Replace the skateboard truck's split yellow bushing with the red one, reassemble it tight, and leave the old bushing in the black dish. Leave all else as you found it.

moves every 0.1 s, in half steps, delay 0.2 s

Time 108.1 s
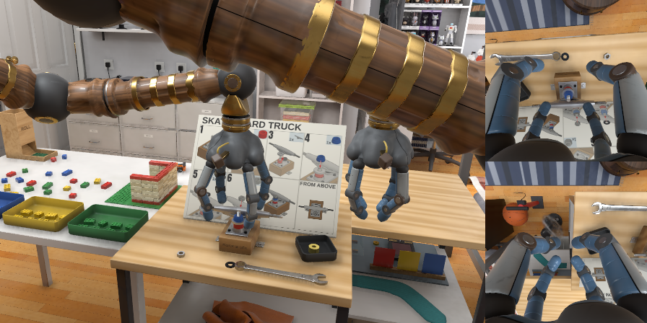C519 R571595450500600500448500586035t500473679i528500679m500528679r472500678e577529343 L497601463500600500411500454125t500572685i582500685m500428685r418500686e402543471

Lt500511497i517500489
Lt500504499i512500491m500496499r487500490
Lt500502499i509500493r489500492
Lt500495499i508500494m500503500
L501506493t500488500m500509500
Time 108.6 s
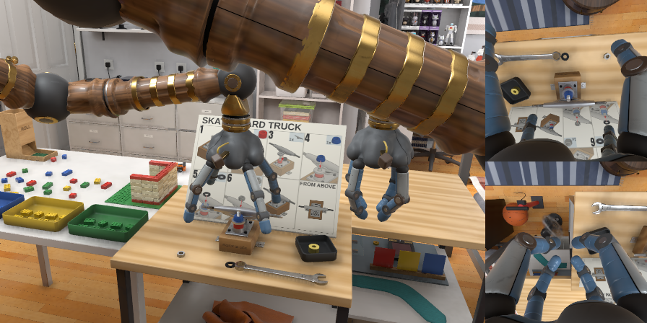C519 R571595450500600500448500586035t500473679i528500679m500528679r472500678e577529343 L498601463500600500411500454196t500610679i640500662m500390679r360500662e402543471

L499510483502500501500t500488500m500512500
L497514476t500490500m500512500
L498516472502500501500t500494500m500511500
L498516472502502501500t500496500m500511500
L498516475503502503500t500495500m500512500
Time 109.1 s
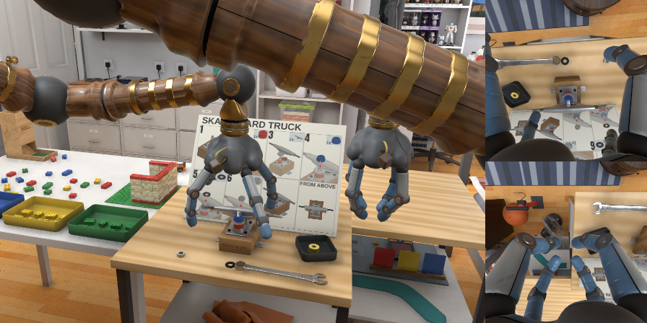C519 R571595450500600500448500586035t500473679i528500679m500528679r472500678e577529343 L496603460499600500411499454171t500595679i646500657m500405679r354500658e401545471

L498518475t500494500m500512500
L496520473502500501500t500492500m500512500
L497520476503500500500t500492500m500512500
L498522477504500501500t500492500m500512500
L498524480t500492500m500512500e457516511
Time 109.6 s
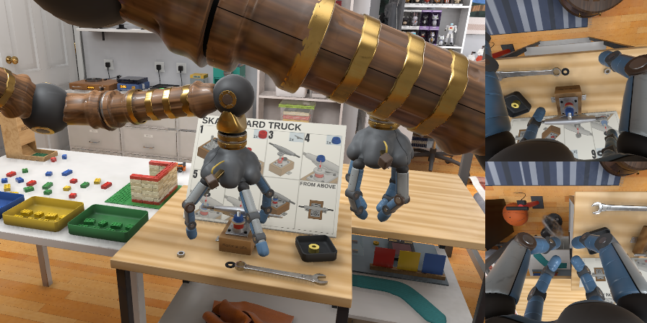C519 R571595450500600500448500586035t500473679i528500679m500528679r472500678e577529343 L495607453498600502411500455143t500585679i646500657m500423679r354500658e401549468

L499526483t500492500m500512500
L499530489502500501500t500492500m500512500
L501532493503500503500t500492500m500512500
L503532497t500489500m500512500
L504530498502502501500t500488500m500512499
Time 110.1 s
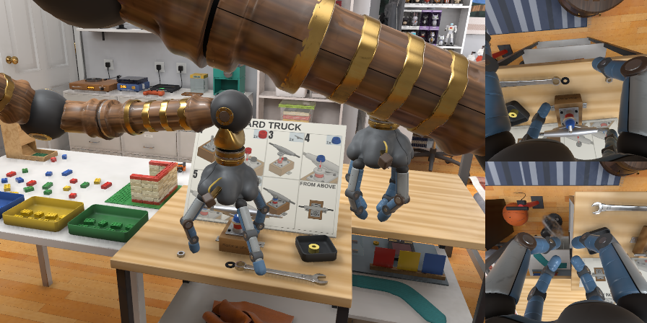C519 R571595450500600500448500586035t500473679i528500679m500528679r472500678e577529343 L494614449497600505411500455112t500572679i646500657m500441679r354500658e401551466

L503526500t500488500m500512494
L503520500t500488500m500512490
Lt500487500m500511487
Lt500487496m500512490
Lt500487490m500504494
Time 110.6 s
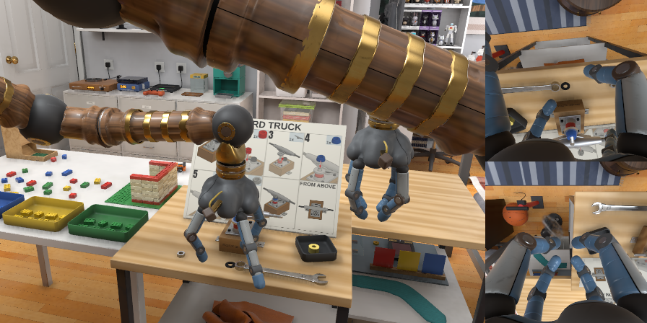C519 R571595450500600500448500586035t500473679i528500679m500528679r472500678e577529343 L494620449496600506411499455073t500554679i646500657m500461671r354500658e401554464

Lt500489487m500503497
Lt500489488m500503499
Lt500492496m500502499
Lt500500504i498500502m500505498r503500503
Lt500506504i499500500m500501500r500500499
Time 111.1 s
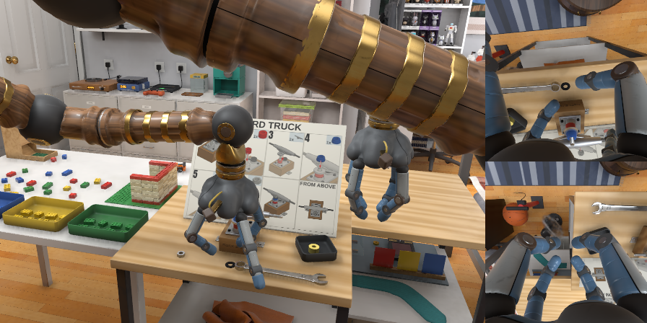C519 R571595450500600500448500586035t500473679i528500679m500528679r472500678e577529343 L494620449497600506411500455044t500533664i646500657m500469663r354500658e401554464

Lt500501497
Lt500496494i501500499r499500499
Lt500494496
L504506501t500500499m500501500
L505512507t500499499i501500499m500505498r499500499
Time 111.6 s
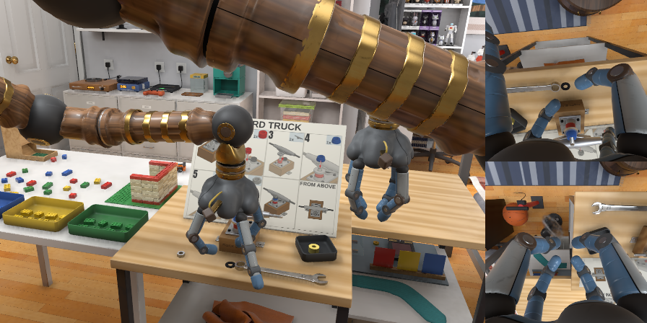C519 R571595450500600500448500586035t500473679i528500679m500528679r472500678e577529343 L494620449497600506411500455042t500532663i642500661m500471662r358500661e401554464

L505516510t500499500i502500498m500500501r498500498
L507520514t500500499m500501499
L507522514t500498500i505500496m500497501r496500496
L507522514
L507522514i503500497r495500496e456506518
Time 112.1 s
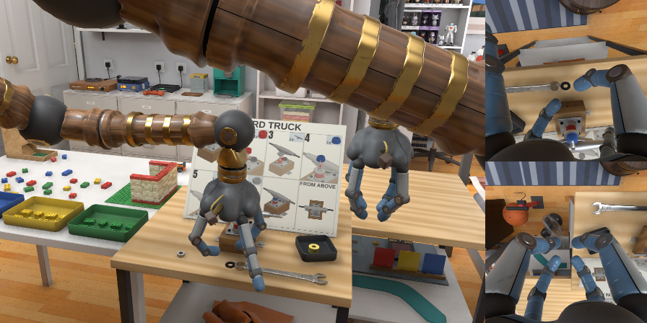C519 R571595450500600500448500586035t500473679i528500679m500528679r472500678e577529343 L495623451496600506411499455039t500531662i642500661m500473662r357500661e401554464

L505522512r497500497e456506518
L505524510r497500497
L505526504r499500499
L503526503
L503526503
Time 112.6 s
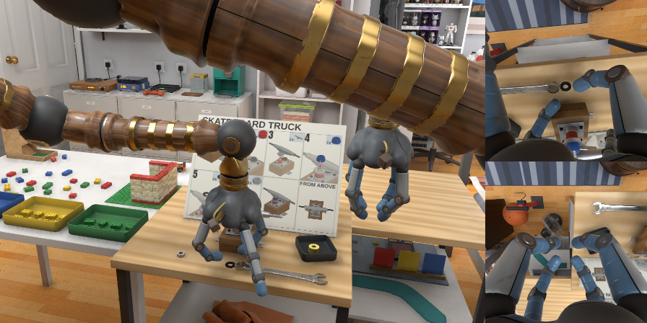C519 R571595450500600500448500586035t500473679i528500679m500528679r472500678e577529343 L495629454496600506411499455039t500529662i646500657m500471663r354500658e401554464

L503522500
L503516500
L503512500
hold
hold
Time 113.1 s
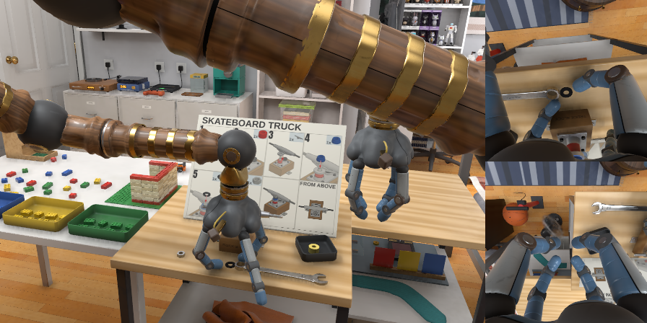C519 R571595450500600500448500586035t500473679i528500679m500528679r472500678e577529343 L496634455497600506411499455039t500529662i646500657m500471663r354500657e401556462

hold
L503506500t500495500m500505500
hold
Lt500496500m500505500
Lt500496500m500504500
Lt500496500m500504500
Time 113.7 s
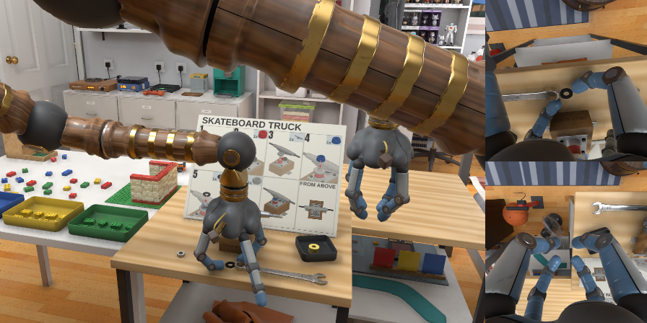C519 R571595450500600500448500586035t500473679i528500679m500528679r472500678e577529343 L496635455497600506411500455030t500525662i646500657m500475662r354500657e401557462

Lt500496500m500504500
Lt500496500m500504500
Lt500496500m500504500
Lt500496500m500504500
Lt500498500m500501500
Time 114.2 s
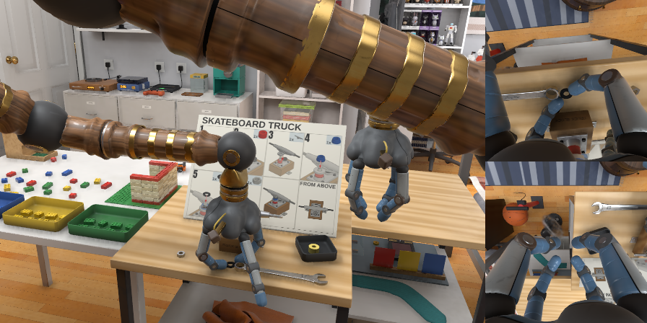C519 R571595450500600500448500586035t500473679i528500679m500528679r472500678e577529343 L496635454497600506411500455019t500518662i646500657m500480662r354500657e401557462

Lt500499499i498500502m500503498r502500502
L503502500t500497497i493500506m500505496r507500506
L503496500i493500506r507500506
L503486500i492500506m500506497r508500506
L501474498i492500506r508500506
L501464493i492500506r508500506e457494526
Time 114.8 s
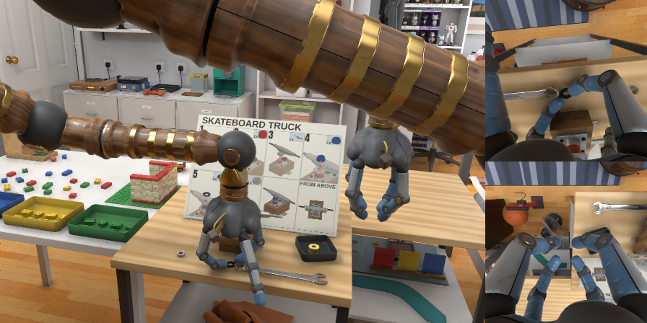C519 R571595450500600500448500586035t500473679i528500679m500528679r472500678e577529343 L496634454497600506411500455017t500517663i641500662m500481663r359500662e401557462

L500456482i492500505r508500505e458492527
L498450475i492500505r508500505
L496446471i493500504r506500504
L498442475i493500504r506500504
L500440484
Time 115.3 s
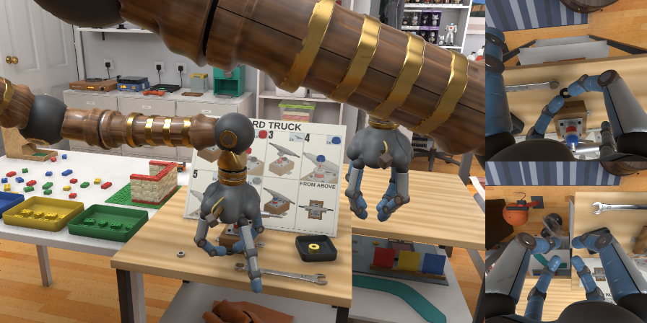C519 R571595450500600500448500586035t500473679i528500679m500528679r472500678e577529343 L495623451497600506411500455017t500517663i629500670m501481663r371500670e401554464

L505444504502506501500i496500502m498506496r501500501e464480533
L510454532499520502500e461468543
L513468553499534502500
R502502501 L517482564499544502500r498500498
L517492567499550502500
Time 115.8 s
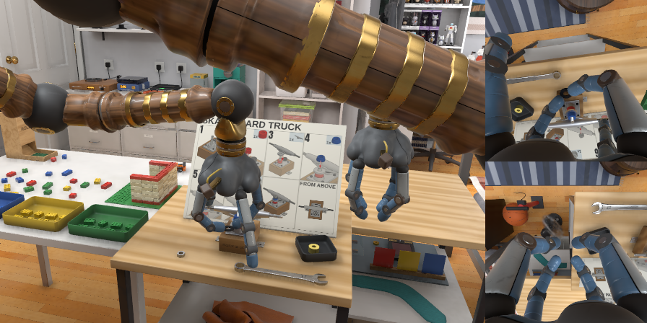C519 R571595450500600500448500586035t500473679i528500679m500528679r472500678e577529343 L495607451498600507408500462017t500517663i622500674m500481663r375500674e402547468

L517496567500550500500
L515498563501546498500r503500501
L515500557501540498500e449476535
L512508544500530500500r504500502
L509520526500520500500
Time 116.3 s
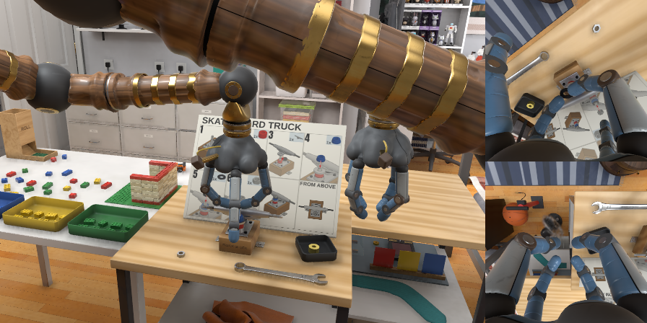C519 R571595450500600500448500586035t500473679i528500679m500528679r472500678e577529344 L498604469500600506400500506017t500518663i621500674m500481663r375500672e402538474

L507526511501512498500
L503520503
L503514500
L501512498502500501500
hold
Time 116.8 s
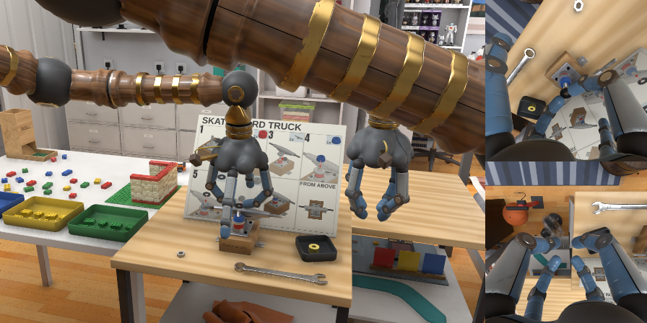C519 R571595450500600500448500586035t500473679i528500679m500528679r472500678e577529343 L500608476502600506403500524017t500518663i621500674m500481663r378500674e402536476

hold
hold
L504504498
hold
L503504497
L503506497
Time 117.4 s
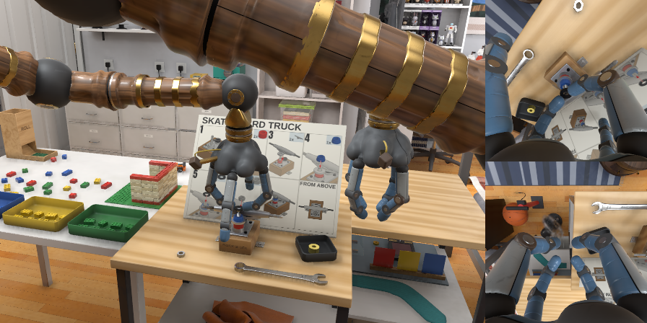C519 R571595450500600500448500586035t500473679i528500679m500528679r472500678e577529344 L500609475501600507403499524017t500518663i621500674m500481663r378500674e402536475

L503508500
L503508500
L503508500
L503510500
L503510500
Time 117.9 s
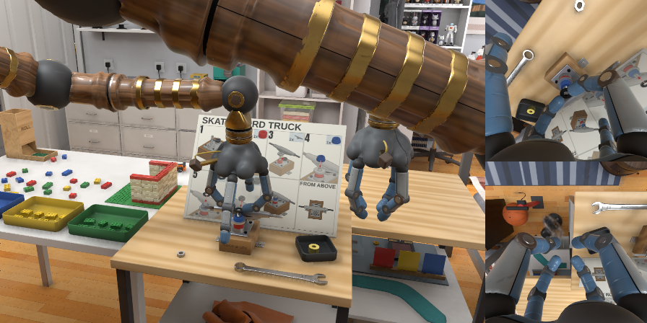C519 R571595450500600500448500586035t500473679i528500679m500528679r472500678e577529344 L500610475501600507403499524017t500518663i621500674m500481663r378500674e402537475

L504510498
L503512500
L503512500
L503508500
hold
